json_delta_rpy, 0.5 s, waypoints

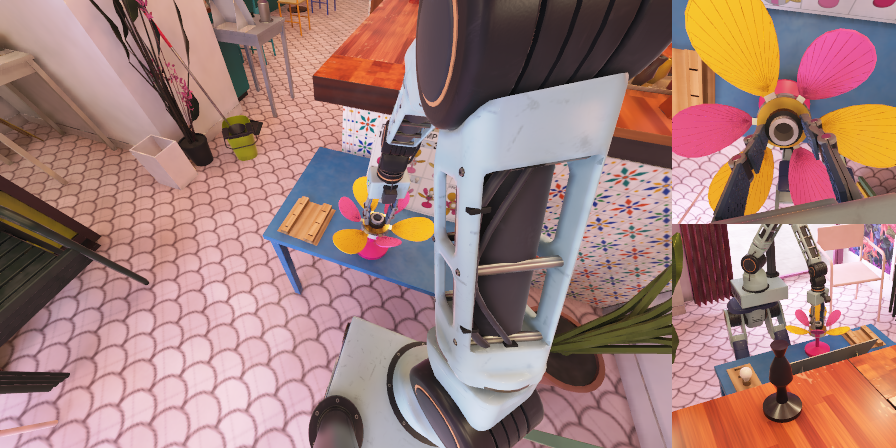R 413 187 168, 0 1 -100, 38 -93 -1, 52. Base. Camera -14 161 731, 53 20 -83, 36 -93 0

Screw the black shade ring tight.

{"arm": {"position": {"x": 0.2, "y": -0.2, "z": -1.7}, "rotation": {"roll": 0.0, "pitch": 0.0, "yaw": 0.5}, "grip": 0.49}, "base": {"forward": 0.1, "left": 0.0, "turn_left": 0.0}}
